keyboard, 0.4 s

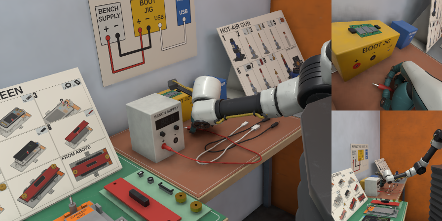R 44 513 1004, -31 94 13, 38 0 92, 0, tips 17 35 106, 21 54 108, 7 44 64, -10 41 57, -21 40 52. Base. Camera 514, -4 40 92, 100 9 0

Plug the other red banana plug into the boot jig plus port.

> d1 r31 s1 thumb 0 -5 2 index -1 5 3 middle 0 1 -1 ring 0 1 -1 little 0 1 -1
